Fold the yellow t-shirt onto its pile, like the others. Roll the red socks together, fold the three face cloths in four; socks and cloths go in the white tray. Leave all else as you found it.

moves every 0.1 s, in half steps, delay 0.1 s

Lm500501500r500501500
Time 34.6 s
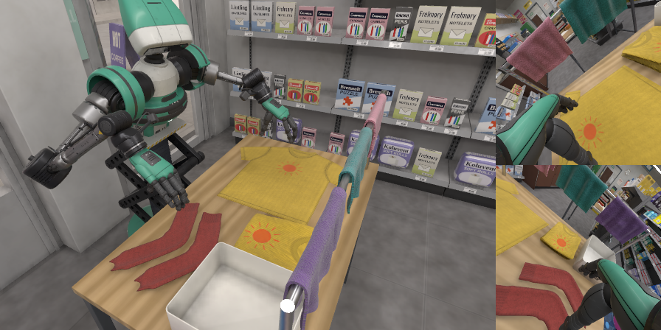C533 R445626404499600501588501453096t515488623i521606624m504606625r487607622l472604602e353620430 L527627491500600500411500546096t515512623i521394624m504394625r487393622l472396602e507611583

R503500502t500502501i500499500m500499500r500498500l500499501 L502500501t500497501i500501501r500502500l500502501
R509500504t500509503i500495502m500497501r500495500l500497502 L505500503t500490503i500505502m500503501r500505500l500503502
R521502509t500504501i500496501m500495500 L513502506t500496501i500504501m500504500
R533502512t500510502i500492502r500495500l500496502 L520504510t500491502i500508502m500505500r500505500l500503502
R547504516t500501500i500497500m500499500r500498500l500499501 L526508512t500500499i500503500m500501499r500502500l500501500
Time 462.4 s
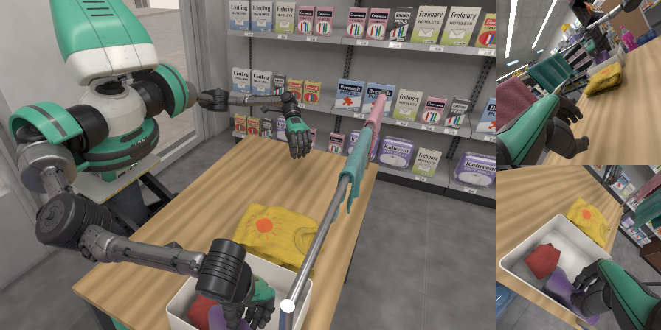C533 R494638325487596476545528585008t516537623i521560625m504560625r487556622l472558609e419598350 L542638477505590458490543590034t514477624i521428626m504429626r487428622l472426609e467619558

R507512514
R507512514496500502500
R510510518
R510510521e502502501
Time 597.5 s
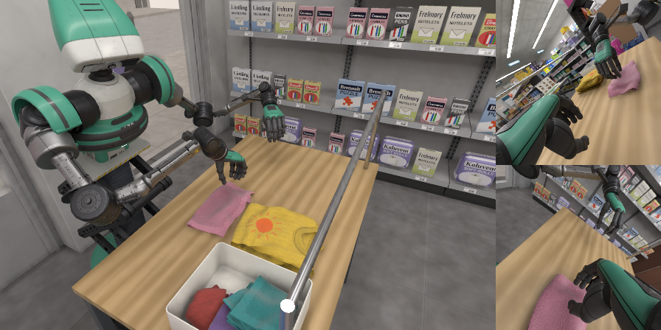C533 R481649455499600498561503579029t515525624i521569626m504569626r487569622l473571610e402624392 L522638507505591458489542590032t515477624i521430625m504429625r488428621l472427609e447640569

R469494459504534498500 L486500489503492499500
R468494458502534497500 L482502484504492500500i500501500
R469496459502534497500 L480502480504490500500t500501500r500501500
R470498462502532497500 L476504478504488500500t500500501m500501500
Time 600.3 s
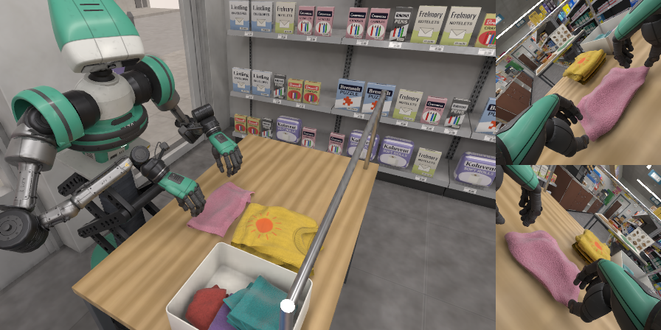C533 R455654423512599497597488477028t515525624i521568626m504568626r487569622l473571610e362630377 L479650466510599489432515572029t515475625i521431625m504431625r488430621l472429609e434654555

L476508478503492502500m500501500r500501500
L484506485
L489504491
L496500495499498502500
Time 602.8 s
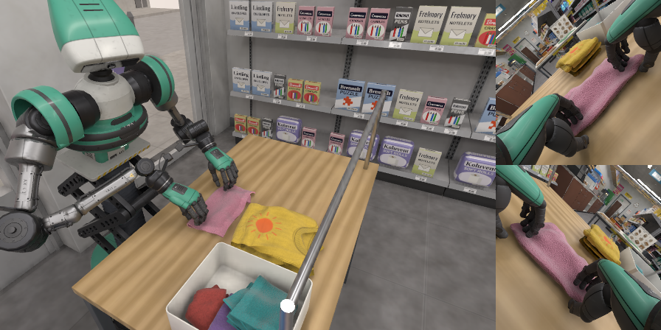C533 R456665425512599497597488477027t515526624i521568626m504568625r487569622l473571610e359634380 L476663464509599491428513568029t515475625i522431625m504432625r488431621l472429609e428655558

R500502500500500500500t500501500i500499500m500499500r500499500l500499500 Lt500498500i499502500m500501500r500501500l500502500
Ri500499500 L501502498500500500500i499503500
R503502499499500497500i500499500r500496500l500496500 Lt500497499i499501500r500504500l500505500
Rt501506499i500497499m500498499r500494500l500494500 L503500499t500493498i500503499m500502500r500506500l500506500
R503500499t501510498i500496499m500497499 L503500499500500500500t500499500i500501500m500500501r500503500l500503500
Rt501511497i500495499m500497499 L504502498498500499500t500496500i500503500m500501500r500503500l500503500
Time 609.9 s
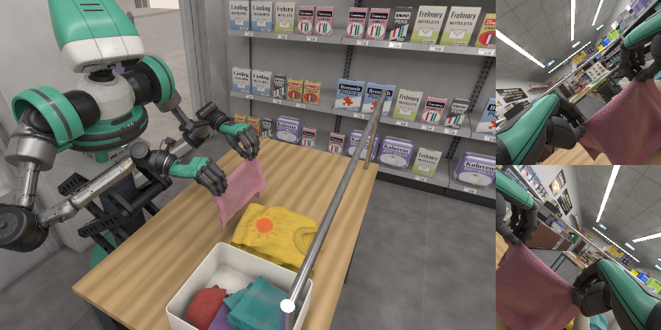C533 R480625410560579486577439482004t516540622i520559625m504559625r487555622l473557609e363627375 L500623448545579458443562554000t515457622i521441625m504442625r488446621l473444609e441653544

hold
hold
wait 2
R501500503 L501502503
R501502506 L501504506
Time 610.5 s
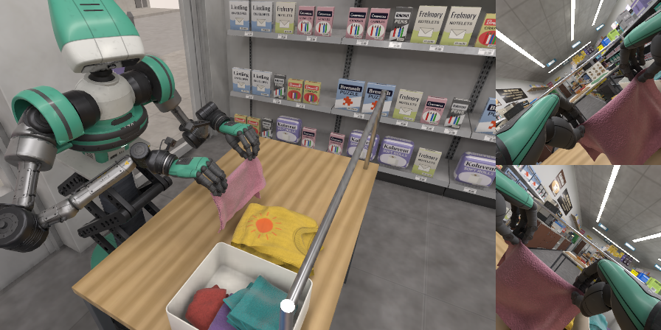C533 R480625410560579486577439482004t516540622i520559625m504559625r487555622l473557609e363627375 L500623448545579458443562554000t515457622i521441625m504442625r488446621l473444609e441653544

R501504510 L501508510
R501506513 L501510513
R502508516 L500514514
R504510517 L502516516
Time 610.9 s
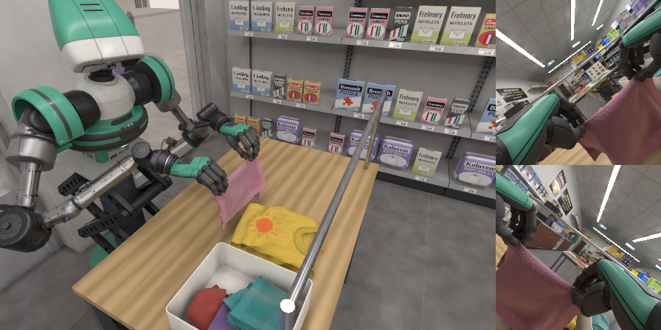C533 R480626412560579486577439482004t516540622i520559625m504559625r487555622l473557609e364628376 L500625450545579458443562554000t515457622i521441625m504442625r488446621l473444609e440653547

R504510517 L502518516
R502508516 L503516514
R501508510 L501516510
R500508507 L500514507
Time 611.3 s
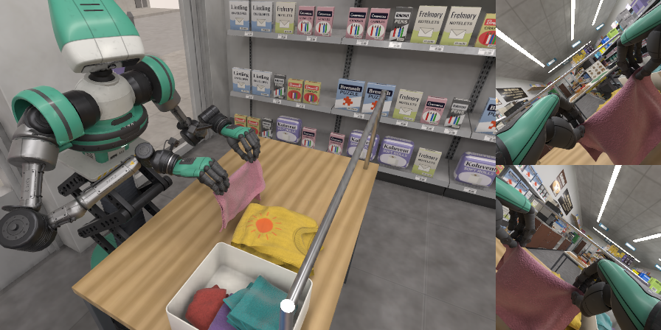C533 R481628415560579486577439482004t516540622i520559625m504559625r487555622l473557609e366631378 L501628453545579458443562554000t515457622i521441625m504442625r488446621l472444609e438654551

R501508503 L501512503
R498508499 L500512500
R499506494 L498510496
R497504493 L497508493
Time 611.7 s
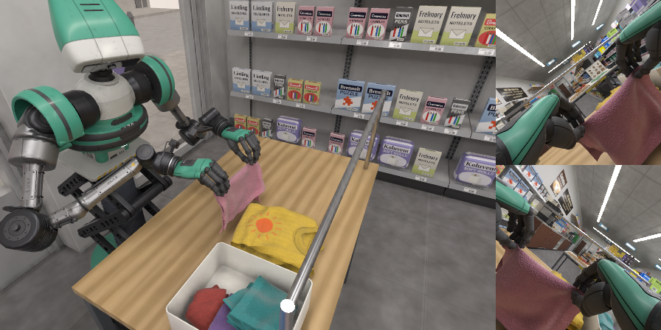C533 R481630415560579486577439482004t516540622i520559625m504559625r487555622l473557609e366631379 L501631453545579458443562554000t515457622i521441625m504442625r488446621l473444609e436654552

R498500492 L498504492
R498500492 L498502492
R498500489 L496500488
R495500485 L495500485
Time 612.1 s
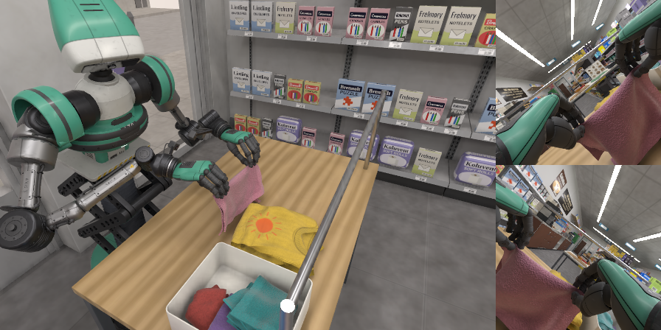C533 R480631413560579486577439482004t516540622i520559625m504559625r487555622l473557609e364631378 L501632451545579458443562554000t515457622i521441625m504442625r488446621l472444609e435654551

R494500484 L495498485
R494500484 L495498485
R495500482 L495498482
R495498482 L495500482
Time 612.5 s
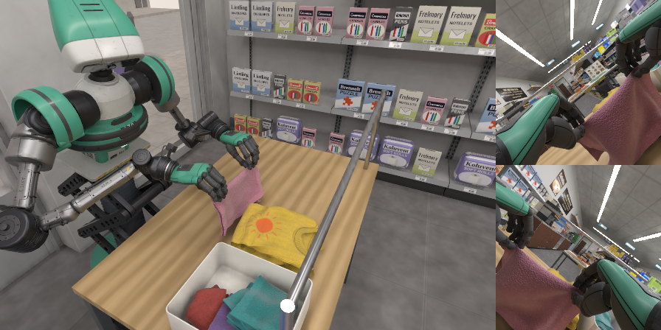C533 R479631410560579486577439482004t516540622i520559625m504559625r487555622l473557609e362630377 L500632448545579458443562554000t515457622i521441625m504442625r488446621l473444609e436655548

R495498482 L495500482
R495500482 L495500482
R496500483 L495498482
R495498485 L495498485
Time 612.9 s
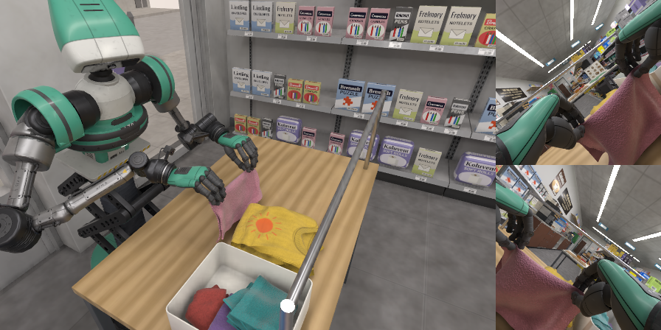C533 R478631407560579486577439482004t516540622i520559625m504559625r487555622l473557609e359628376 L499632444545579458443562554000t515457622i521441625m504442625r488446621l473444609e436656545

R496498488 L496500488
R498500489 L497500491
R498500492 L498500492
R499500494 L499500494
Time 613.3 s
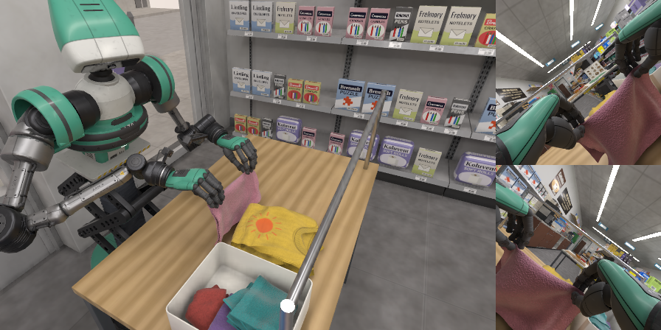C533 R478631404560579486577439482004t516540622i520559625m504559625r487555622l473557609e357626375 L498632442545579458443562554000t515457622i521441625m504442625r488446621l473444609e436656542

hold
hold
hold
hold
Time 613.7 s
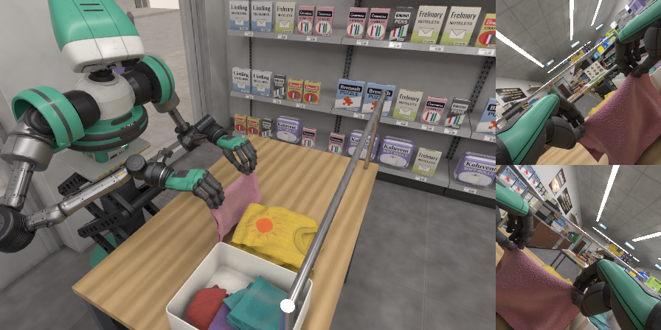C533 R478631403560579486577439482004t516540622i520559625m504559625r487555622l473557609e356626374 L498632441545579458443562554000t515457622i521441625m504442625r488446621l473444609e436656542

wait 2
R497500498 L498500499
R495502497e492490495 L497502498
R493506496 L493504496
R492508495 L490508493
